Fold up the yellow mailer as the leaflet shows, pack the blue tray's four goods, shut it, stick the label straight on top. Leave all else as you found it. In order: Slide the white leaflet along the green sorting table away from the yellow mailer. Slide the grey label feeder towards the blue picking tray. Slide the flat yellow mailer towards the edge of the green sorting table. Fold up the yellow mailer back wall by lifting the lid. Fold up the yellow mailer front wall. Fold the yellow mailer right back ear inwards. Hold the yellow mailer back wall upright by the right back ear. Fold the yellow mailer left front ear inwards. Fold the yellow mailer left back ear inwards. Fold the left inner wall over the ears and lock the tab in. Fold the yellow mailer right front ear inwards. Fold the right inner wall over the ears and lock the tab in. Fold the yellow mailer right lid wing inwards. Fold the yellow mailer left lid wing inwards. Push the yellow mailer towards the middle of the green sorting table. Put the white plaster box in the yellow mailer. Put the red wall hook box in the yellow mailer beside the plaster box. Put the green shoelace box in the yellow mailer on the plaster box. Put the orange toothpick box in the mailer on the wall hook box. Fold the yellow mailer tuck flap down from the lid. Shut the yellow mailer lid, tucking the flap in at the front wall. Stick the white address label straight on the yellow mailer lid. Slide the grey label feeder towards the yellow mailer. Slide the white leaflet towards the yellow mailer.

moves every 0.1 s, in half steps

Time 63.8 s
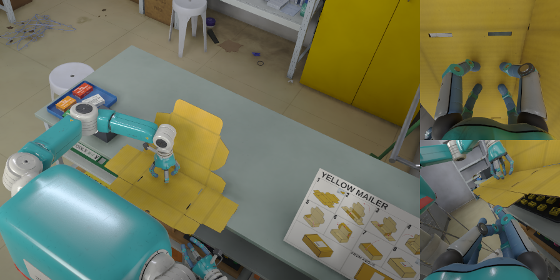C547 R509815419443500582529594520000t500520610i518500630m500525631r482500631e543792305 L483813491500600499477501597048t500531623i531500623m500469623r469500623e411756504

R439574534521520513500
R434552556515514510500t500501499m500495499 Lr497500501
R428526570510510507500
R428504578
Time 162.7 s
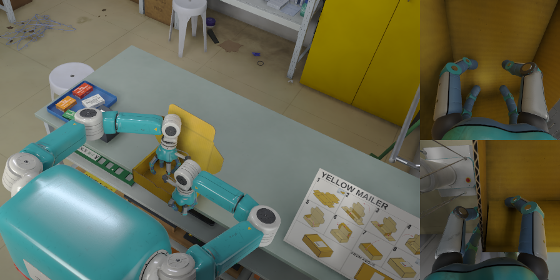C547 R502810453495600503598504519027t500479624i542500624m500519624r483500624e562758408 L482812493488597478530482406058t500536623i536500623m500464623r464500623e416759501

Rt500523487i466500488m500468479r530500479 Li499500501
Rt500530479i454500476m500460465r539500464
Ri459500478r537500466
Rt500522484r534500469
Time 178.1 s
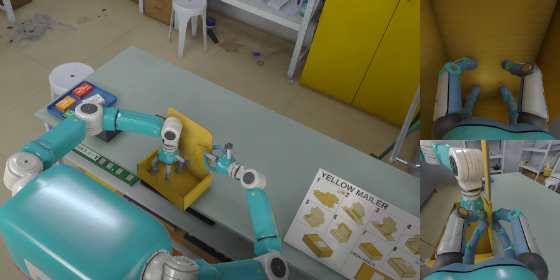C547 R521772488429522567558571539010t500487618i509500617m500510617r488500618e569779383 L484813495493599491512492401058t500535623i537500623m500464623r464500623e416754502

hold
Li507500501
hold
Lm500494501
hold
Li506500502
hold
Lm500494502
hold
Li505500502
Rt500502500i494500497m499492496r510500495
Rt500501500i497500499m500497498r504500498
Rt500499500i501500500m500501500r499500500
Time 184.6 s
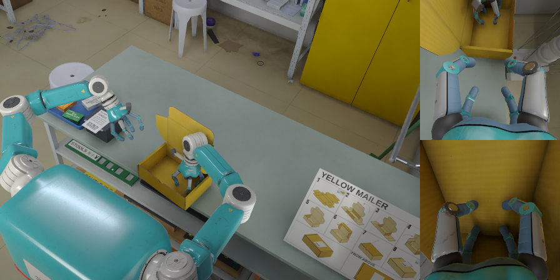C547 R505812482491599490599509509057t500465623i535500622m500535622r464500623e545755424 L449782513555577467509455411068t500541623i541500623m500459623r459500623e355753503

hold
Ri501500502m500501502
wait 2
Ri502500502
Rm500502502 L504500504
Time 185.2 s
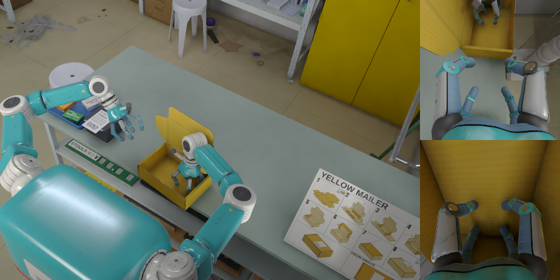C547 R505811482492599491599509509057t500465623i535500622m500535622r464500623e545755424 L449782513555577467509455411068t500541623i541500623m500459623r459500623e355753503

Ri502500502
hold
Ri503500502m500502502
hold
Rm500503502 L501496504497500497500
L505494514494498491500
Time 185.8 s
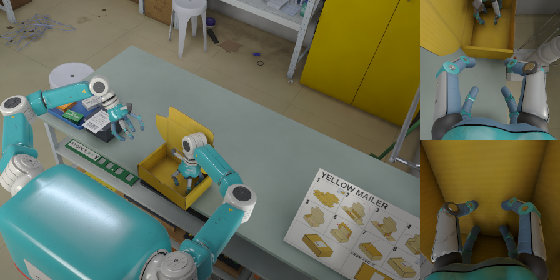C547 R505811482492599491599509509057t500465623i535500623m500535623r464500623e545755424 L450782514555576466509454411068t500541623i541500623m500459623r459500623e355753503

Ri504500502 L511494526492496486500
L518490538489494477500
L523488547485494470500
Rm500504502 L525488551482492467500
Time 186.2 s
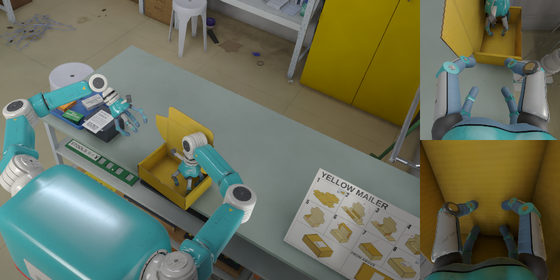C547 R505811482492599491599509509057t500465623i535500623m500535623r464500623e545755424 L454780521568563463504446416068t500541623i541500623m500459623r459500623e357758503

L525488551482492467500
Ri505500502 L523488550483492469500
L523488550483492469500
L525486551483492469500
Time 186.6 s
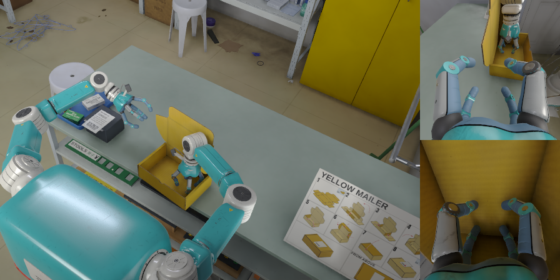C547 R505811482492599491599509509057t500465623i535500623m500535623r464500623e545755424 L459776531582540460495435424068t500541623i541500623m500459623r459500623e364766503

L532488547485492470500
Ri506500502 L547490540489494477500
Rm500505503 L562494529492496486500
L569496508
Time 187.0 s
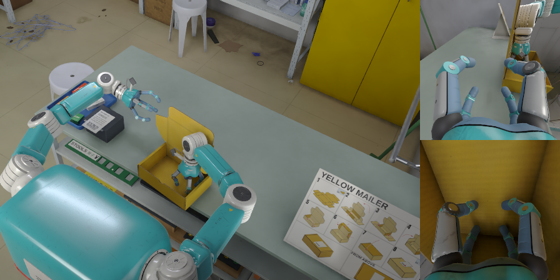C547 R505811482492599491599509509057t500465623i535500623m500535623r464500623e545754424 L469774540590522461486430430068t500541623i541500623m500459623r459500623e377770504

L562500490
L547500477500498500500
Ri507500502m500506502 L529498472
hold
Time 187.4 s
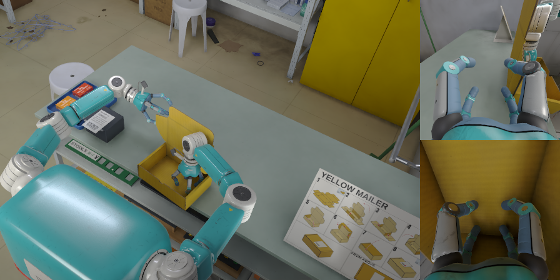C547 R505811482492599491599509509057t500465623i535500623m500535623r464500623e545754424 L479774536590521461486430430068t500541623i541500623m500459623r459500623e382771504

L504500496
Rm500507502
Ri508500502
L496500496501500499500
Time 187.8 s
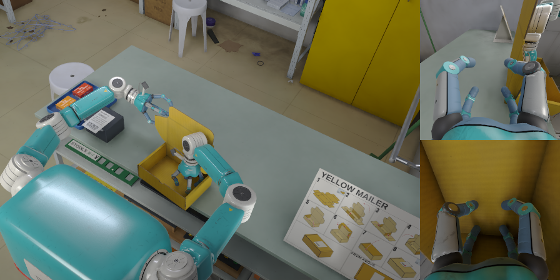C547 R505811482492599491599509509057t500465623i535500623m500535623r464500623e545754424 L479774535590521462486430430068t500541623i541500623m500459623r459500623e381771504

L486498486
L478498471503500497500
Rm500508502 L471498450507500496500
Ri509500502 L478500435507500496500
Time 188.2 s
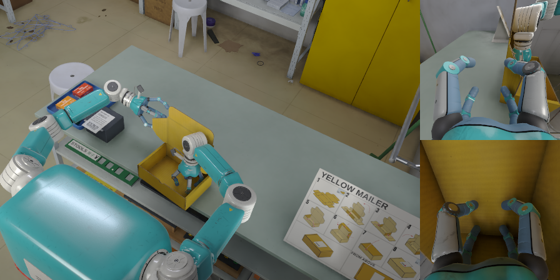C547 R505811482492599491599509509057t500465623i534500623m500535623r464500623e545754424 L475774529591520463485433427067t500540623i541500623m500459623r461500623e373774502

L501502432
L524502441499502501500
L533500459496502504500t500505501
Ri511500501m500507501 L534498475494502503500t500500501i498500500m500502500r502500500e517492506
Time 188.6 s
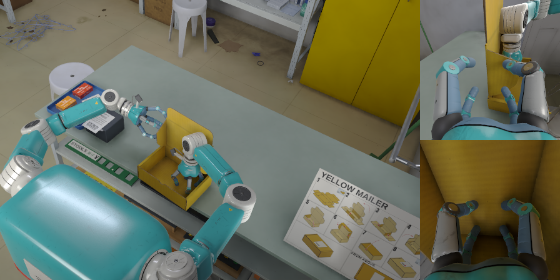C547 R505811482492599491599509509058t500465623i534500623m500536623r464500623e545754424 L477774517590520462485433428065t500537623i541500623m500459623r459500623e368777500

L531496486496504501500t500496500i492500499m500508499r508500499e522492509
R501520496 L527496490497506503500t500491498i486500497m500514497r514500497
Ri511500502 L524496493497506503500t500485496i477500494m500522494r522500494
Rm500507502 L521498496499506501500t500486496m500518495r518500495
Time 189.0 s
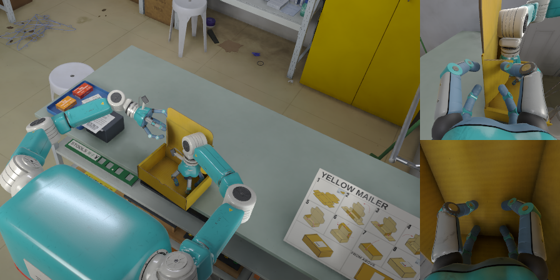C547 R505811482492599491599509509058t500465623i534500623m500536622r464500623e545755424 L482773514589521458483430430045t500530621i528500621m500472621r472500620e373775502

Ri512500502 L516498499500504500500t500504502i506500503m500495503r494500503
L511498500500504500500t500506503i511500504m500491504r490500505
L510498499499504501500t500508504m500489504
Ri513500502 L510498499t500500501i499500500m500501500r501500500
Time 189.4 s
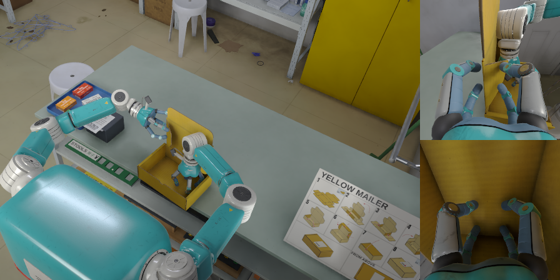C547 R505811482492599491599509509058t500465623i534500623m500536622r464500623e545755424 L484773513587520455481430431048t500531623i530500623m500469623r470500623e376775502

Rm500508503 L510498499501502501500t500494499i491500498m500510498r509500498
L510500499501504501500t500489496i484500495m500517495r515500495
L508500500500504500500t500484494i478500491m500522491r521500491
Ri513500502 L508500500500504500500i483500493m500516493r516500493
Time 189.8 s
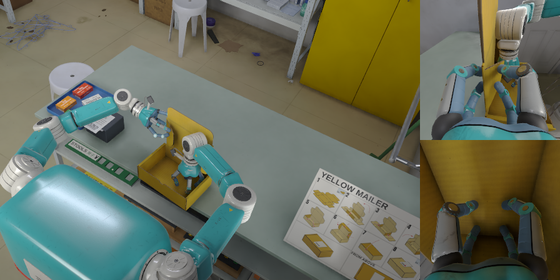C547 R505811482492599491599509509058t500465623i535500623m500535623r464500623e545755424 L486773513586521453479430431027t500523621i517500619m500482620r482500619e379775503

L507498502500504500500t500489496i486500494m500515493r515500493
L504498499500504500500r511500495
Ri513500503 L506498497500504500500t500494499i489500496m500512495r511500496
Ri514500503 L506498497500506500500i489500495m500512495r512500495
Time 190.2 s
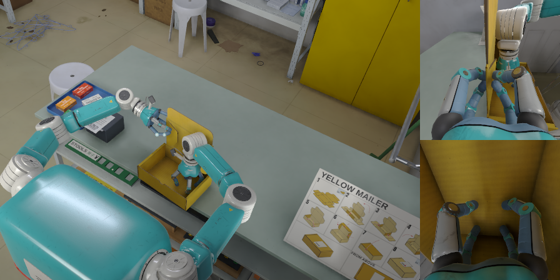C547 R505811482492599491599509509058t500465623i535500623m500535623r464500623e545754424 L487773513584521451477431432011t500513617i511500617m500488618r488500617e381774503

L509500497i489500495m500512494
Ri514500502 L510500496500504500500i488500494r513500494
L511500495500506500500m500512493
Rm500509502 Lr513500493
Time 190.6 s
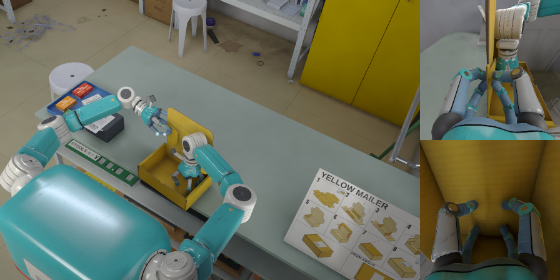C547 R505811482492599491599509509057t500465623i535500623m500535623r464500623e545754424 L487773513583521448475431433010t500512618i510500618m500489618r488500618e383774503

hold
Ri514500502 L510500493500502500500
hold
hold
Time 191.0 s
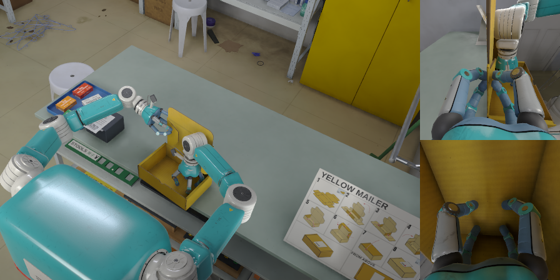C547 R505811482492599491599509508057t500465623i535500623m500535623r464500623e545754424 L487773513582521447475430433010t500512618i510500618m500489618r488500618e384773503

Ri515500502 L509500492
hold
Rm500510502
hold
Lt500498499i493500496m500507496r508500496
Lt500499500i499500500m500501500r501500500
Lt500501500i501500500m500499500r499500500
Lt500503500i502500500m500498500r497500500
Lt500504500i503500500m500497500r496500500
Ri515500501 Lt500508502i509500502m500492502r492500502
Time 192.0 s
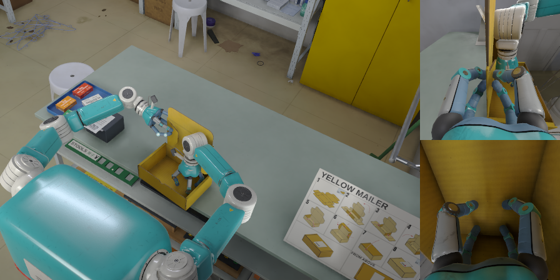C547 R505811482492599491599509509058t500465623i536500623m500535623r464500623e545754424 L488773513582521447474431433015t500515618i513500618m500486619r486500618e384774503

Lt500514503i515500503m500486503r488500503
Lt500516505i516500504m500483504r488500504
Lt500515504m500488503r491500503
Ri513500502 Lt500511503i505500502m500495502r494500502
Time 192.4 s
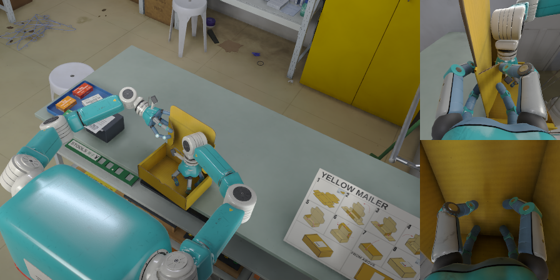C547 R505811482492599491599509509058t500465623i537500623m500536623r464500623e545754424 L488773512582521447474431433047t500531623i528500622m500471623r474500622e384774503

Lt500507501
Lt500498499i497500499m500503499r502500499
Ri512500502 L496498504t500490498i492500498m500509497r509500498
L483498514t500489498
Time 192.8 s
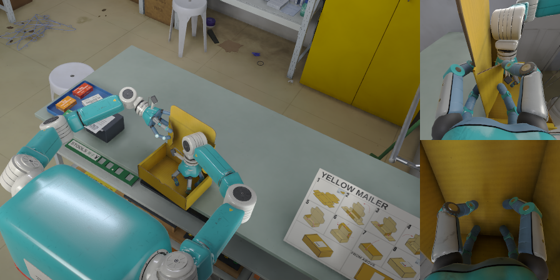C547 R505811482492599491599509509058t500465623i537500623m500536623r464500623e545754424 L488773512582521447474430433047t500533623i527500622m500473622r473500622e384774503

L467500526t500492498i494500498
L457500536t500493498i493500498m500506498r507500498
Ri511500502m500510501 L450500540t500494498i492500498m500507498r507500498
L444498543t500497500i497500500m500502500r500500499
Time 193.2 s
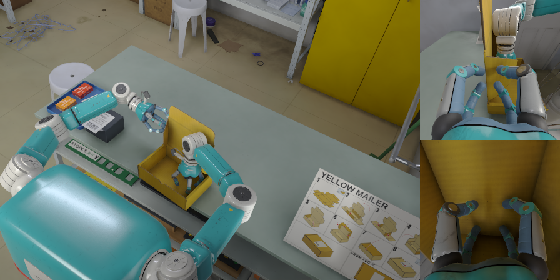C547 R505811482492599491599509509058t500465623i537500623m500536623r464500623e545754424 L479773519582521447474431433029t500523621i520500620m500480620r482500620e379773504

L439500546t500507502i510500503m500490503r488500503
L436498549i512500503
Ri510500502m500510502 L437500547
L450498540
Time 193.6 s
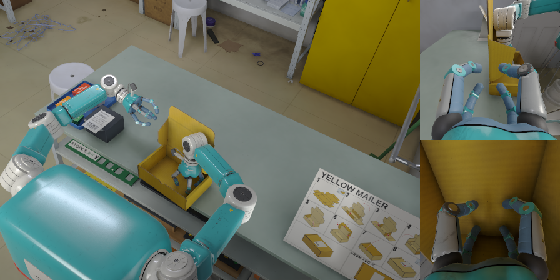C547 R505811482492599491599509509058t500465623i537500623m500536623r464500623e545755424 L466773529582521447474431433044t500529623i528500623m500472623r472500623e375771504

L466498528
hold
Ri509500502 L497500503
L501500501
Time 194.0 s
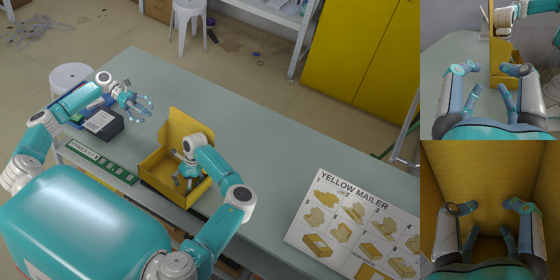C547 R505811482492599491599509509058t500465623i537500623m500536623r464500623e545755424 L461773533582521447474431433046t500530623i530500623m500471623r471500623e374769504

hold
hold
R499504496 L492500500500498506500t500507500i508500500m500492500r492500500
R496492496497498500500t500495500i513500502m500514502r496500500 L482498498503494511500t500515500i515500500m500485500r484500500
R490484498503498497500t500491500i518500501m500520500r491500500 L467496498508490520500m500486500r486500500
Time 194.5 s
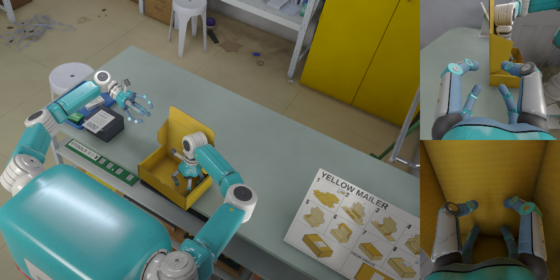C547 R505811481492599491599509509065t500464623i541500624m500541624r464500623e545754424 L460773533582525448478430432058t500537623i536500623m500465623r465500623e371769504

R484480504510496490500i516500499m500516499 L458494497511488528500t500508500
R477482514519496485500t500495500i501500499m500500499 L451494495511486531500
R473486521524494482500i493500499m500493499 L449494496511486531500
R476490521523494483500i491500499m500491499 L451494498511486531500
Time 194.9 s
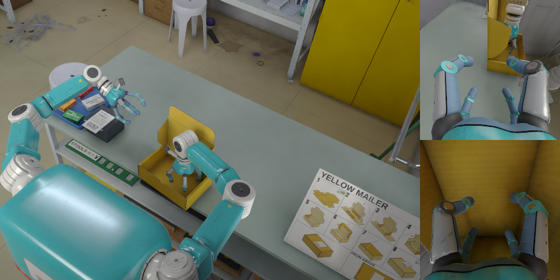C547 R501808485502600503599498513081t500456623i550500624m500550624r456500623e543751425 L450773533579546459501434425075t500544623i544500623m500456623r456500623e358761503

R480492520519496485500 L452494496511486531500
R487494524513498490500 L452494496514486531500
R494496531 L452494496512486533500
R501498533501494499500 L453494495511486531500
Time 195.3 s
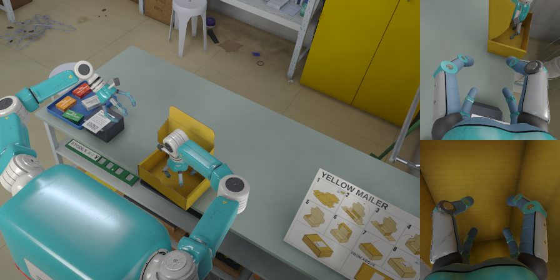C547 R498807489509599512598489514077t500456623i545500623m500546623r456500623e539749428 L440773533570565471521442421075t500544623i544500623m500456623r456500623e349751500

R502498531500490500500 L452494494511486531500
R504498527500488500500 L451496495511486531500
R505496520500490500500 L452494496511486531500
R505498511500494500500 L453496495511486531500
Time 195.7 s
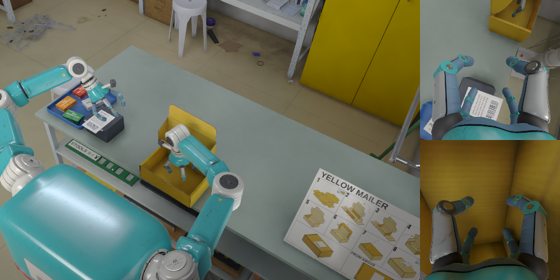C547 R499807496508599513597489522076t500456623i545500623m500545623r456500623e535749430 L429773532553583485544458420075t500544623i544500623m500456623r456500623e343743498

R501498504 L456494495512486530500
L465496495510488524500
L476496498505492517500e494478494
L487498498
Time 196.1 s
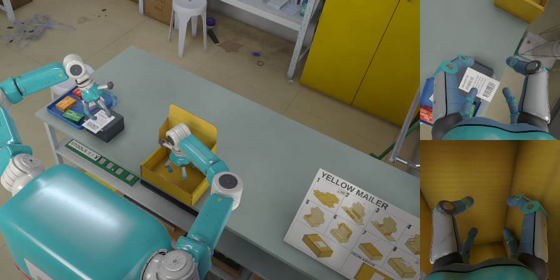C547 R499807497508599513597489522076t500456623i545500623m500545623r456500623e535749430 L421773532538592495557473422075t500544623i544500623m500456623r456500623e341737496

hold
L499500499500500500500
hold
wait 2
R497496497 L499496496
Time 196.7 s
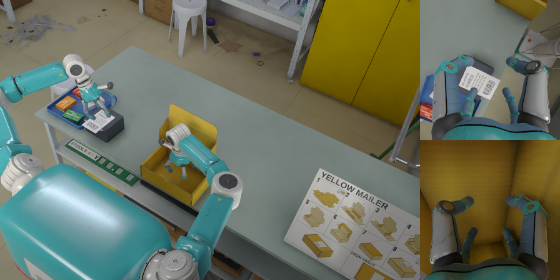C547 R499807497508599513597489522076t500456623i545500623m500545623r456500623e535749430 L420773532537593496557473422075t500544623i544500623m500456623r456500623e340736495

R496496496
L499496496
R499496499
hold
L499498499
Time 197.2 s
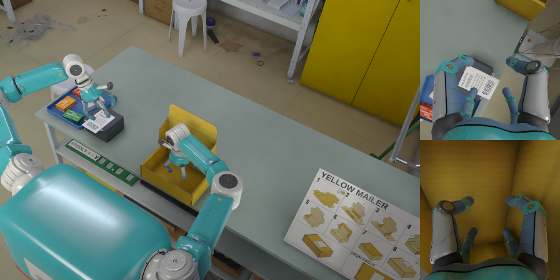C547 R499807497508599513597489522076t500456623i545500623m500545623r456500623e535748430 L420773532537593496557473422075t500544623i544500623m500456623r456500623e340736495

hold
B501500500
B503500500
B504500500
B506500500
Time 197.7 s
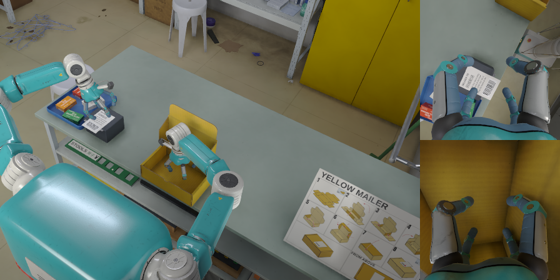C547 R499807498508599513597489522076t500456623i545500623m500545623r456500623e535748431 L421773533537593496557473422075t500544623i544500623m500456623r456500623e341736496

B507500500
B508500500
B509500501
B510500501
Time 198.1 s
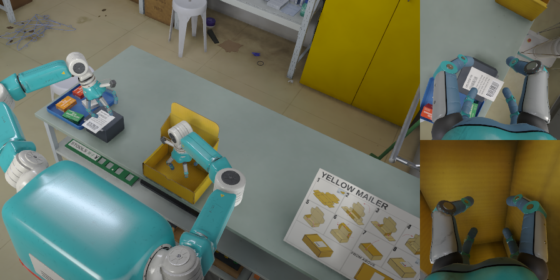C547 R501807501508599513597489522076t500456623i545500623m500545623r456500623e537748434 L422773535537593496557473422075t500544623i544500623m500456623r456500623e342736499

B510500501
B511500501
B511500501
B510500501
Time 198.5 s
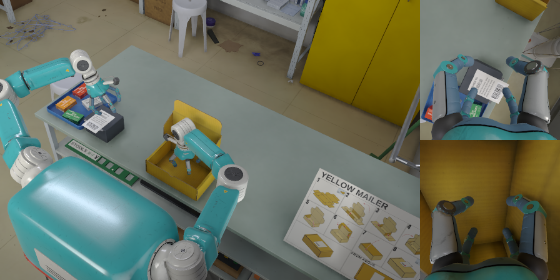C547 R503807505508599513597489522076t500456623i545500623m500545623r456500623e539748438 L425773539537593496557473422075t500544623i544500623m500456623r456500623e345736503

B509500501
B508500501
B507500501
B506500501
